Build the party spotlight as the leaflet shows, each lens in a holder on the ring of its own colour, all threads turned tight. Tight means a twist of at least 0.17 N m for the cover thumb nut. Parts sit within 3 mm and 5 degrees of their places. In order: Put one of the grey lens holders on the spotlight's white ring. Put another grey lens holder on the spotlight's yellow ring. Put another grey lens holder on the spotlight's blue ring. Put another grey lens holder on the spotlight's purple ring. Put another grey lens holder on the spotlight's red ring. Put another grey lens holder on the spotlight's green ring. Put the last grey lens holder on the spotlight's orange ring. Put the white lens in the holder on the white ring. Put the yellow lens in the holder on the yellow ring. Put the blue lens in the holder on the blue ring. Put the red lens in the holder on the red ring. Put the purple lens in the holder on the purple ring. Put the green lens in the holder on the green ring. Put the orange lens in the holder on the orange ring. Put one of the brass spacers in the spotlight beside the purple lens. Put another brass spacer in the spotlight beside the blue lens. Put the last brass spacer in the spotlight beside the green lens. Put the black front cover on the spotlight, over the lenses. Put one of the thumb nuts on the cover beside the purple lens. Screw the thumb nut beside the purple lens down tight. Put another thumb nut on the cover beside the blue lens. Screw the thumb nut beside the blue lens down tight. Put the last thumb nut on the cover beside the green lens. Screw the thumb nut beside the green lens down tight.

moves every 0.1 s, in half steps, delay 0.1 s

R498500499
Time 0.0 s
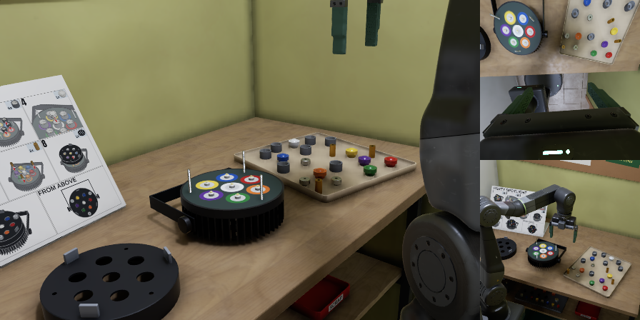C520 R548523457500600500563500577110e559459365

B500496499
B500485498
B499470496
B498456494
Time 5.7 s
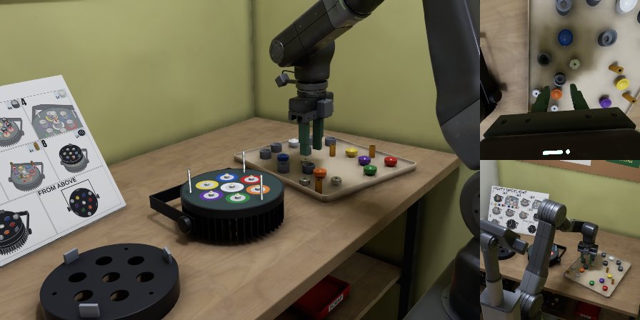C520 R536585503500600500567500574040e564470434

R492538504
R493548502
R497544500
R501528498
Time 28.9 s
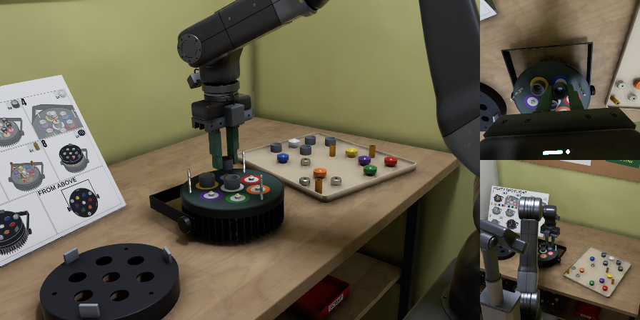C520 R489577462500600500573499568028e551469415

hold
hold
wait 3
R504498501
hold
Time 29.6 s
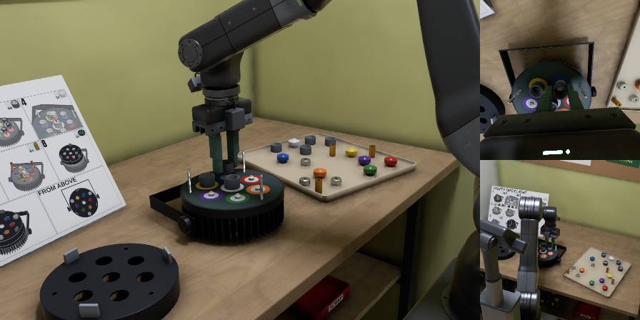C520 R489578463500600501573499568028e550469415

hold
hold
R501504498
R501508498
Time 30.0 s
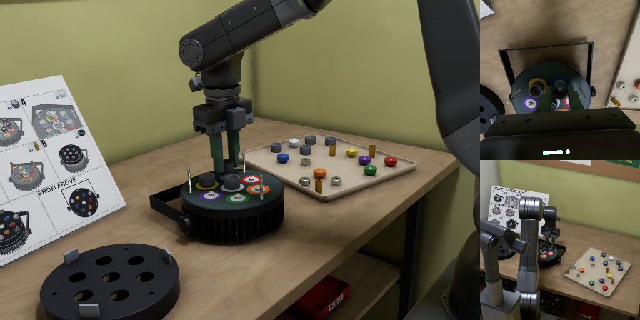C520 R489578463500600501573499568028e550469415

R501512498
R503512500
R503510500
R501506498
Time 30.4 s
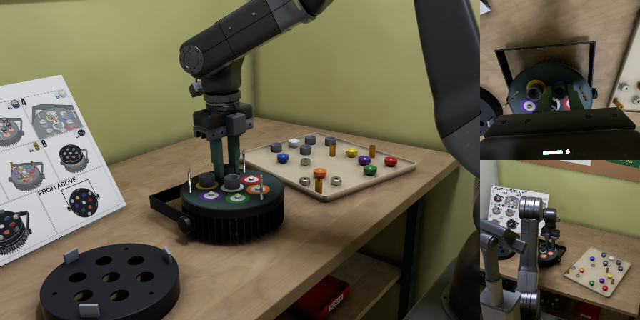C520 R489581463500600501573499568028e549470415

R501502498
hold
hold
R503502500500500500512
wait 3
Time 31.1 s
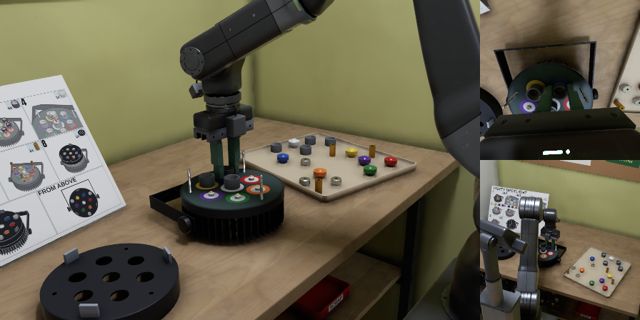C520 R489582463500600500573500568040e549470415

hold
R501498498
R501484498
R501460498
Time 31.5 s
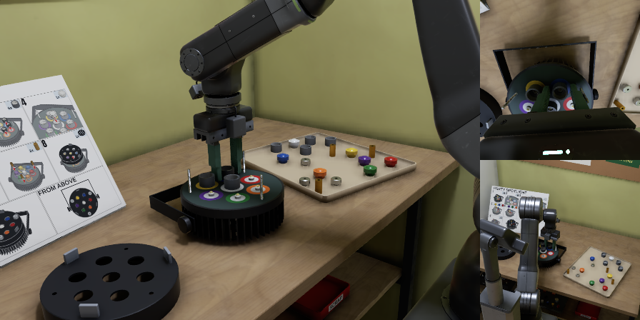C520 R489581463500600501573499568040e549470415

R505436507
R509418520
R518430548
R530464578500498500500
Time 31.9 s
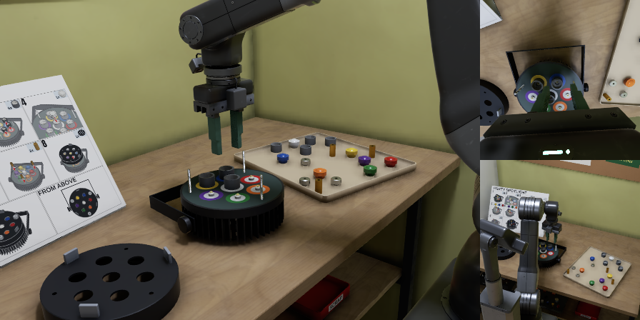C520 R491566468500600501573500568040e555467414

R537490595500496500500
R539500602500496500500
R539506602
R537512601500498500500
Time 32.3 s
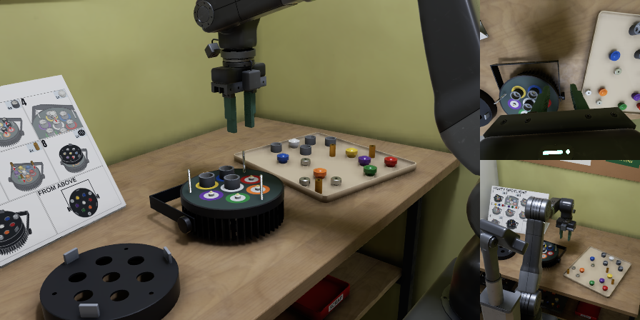C520 R499565490500600500571500570040e554470425

R537516598500496500500
R537520598
R538524597503498500500
R538526597503496500500
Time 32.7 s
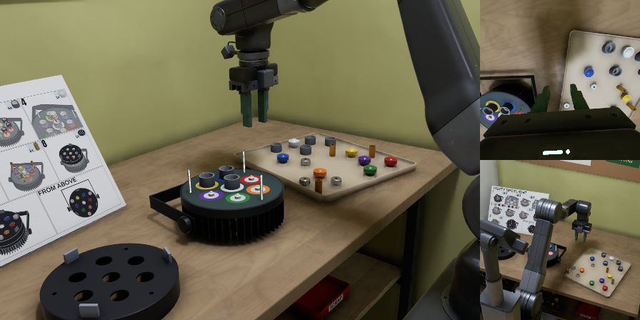C520 R507570512500600500570500572040e552477438

R536526597
R536526597500498500500
R535526594500496500500
R533528590
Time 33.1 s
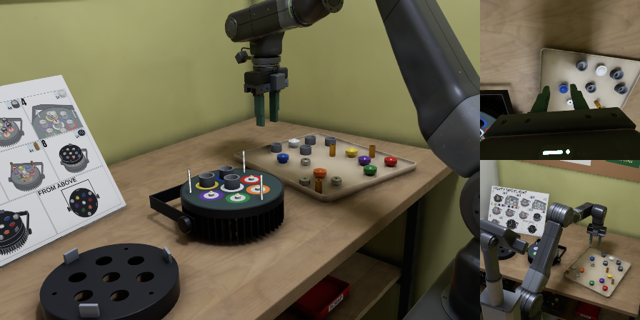C520 R514576533500600499568500574040e551487454

R528532571503498500500
R518542542
R506536518
R502520504
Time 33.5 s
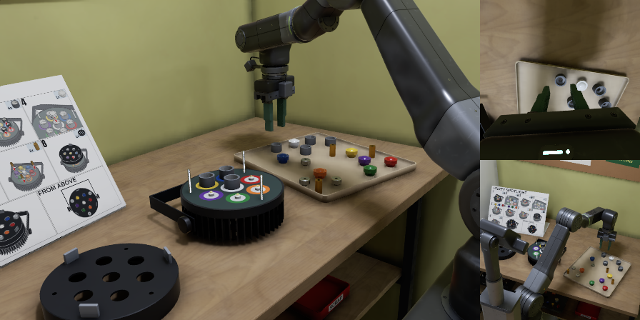C520 R518584545500600500567500574040e550494463

R501504498
R500500497
hold
hold
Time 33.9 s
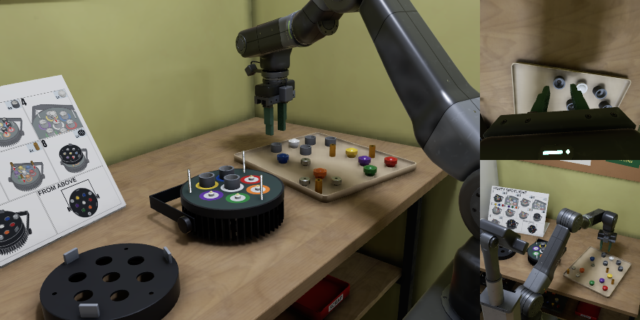C520 R518585545500600500567500574040e550495463

hold
hold
hold
R499498494
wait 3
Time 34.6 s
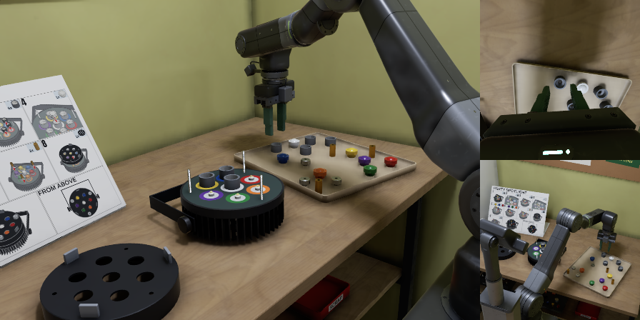C520 R518585544500600500567500574040e550494463

R501518498
R502538497
R502548497
R502544494
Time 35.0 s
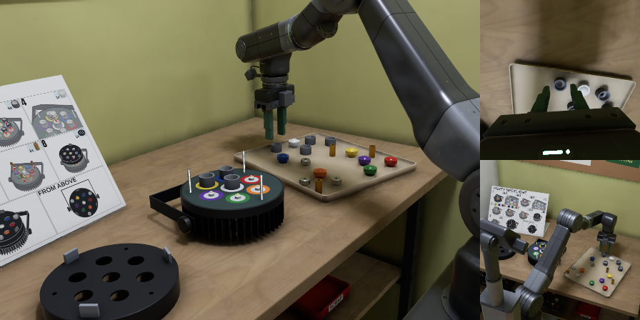C520 R518591544500600500567500574040e549497464

R501528496
R501512496
hold
R501500498
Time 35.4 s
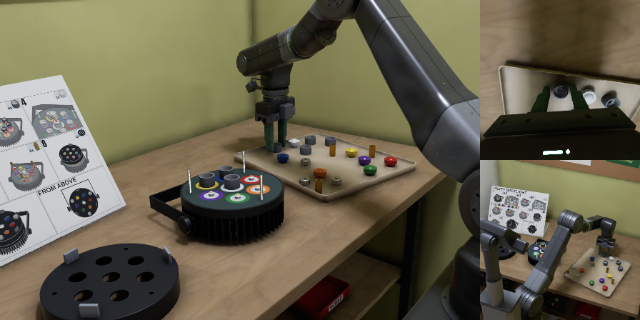C520 R519596544500600500567500574040e548498465

hold
hold
R500498497500500500460
hold
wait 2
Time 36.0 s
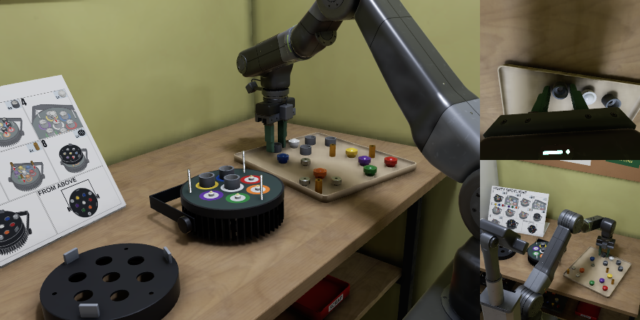C520 R519597544500600500567500574029e548498465

R501494498
R501474498
R499448494
R493428479
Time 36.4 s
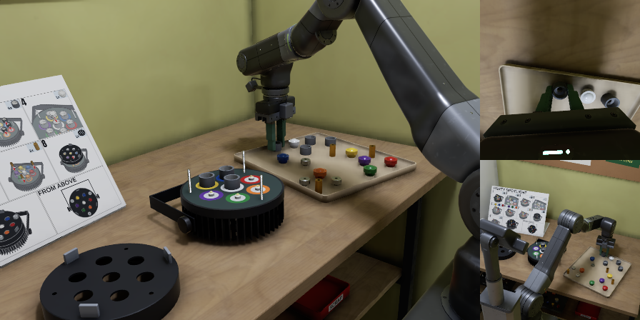C520 R519593544500600500567500574028e549496464

R487420459
R478434431500502500500
R470456410
R466468401498502499500
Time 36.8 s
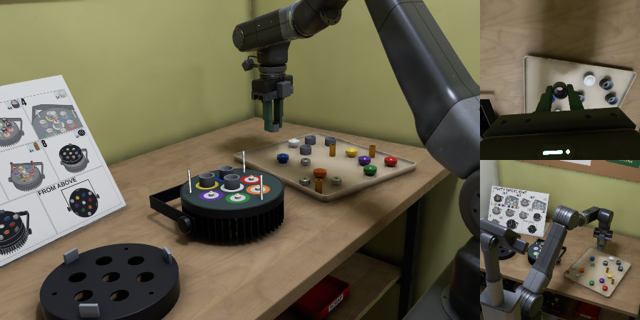C520 R515578533500600501568499574028e551485452

R466470401498502499500
R467470400500502500500
R467470400499502502500
R467470400499504502500
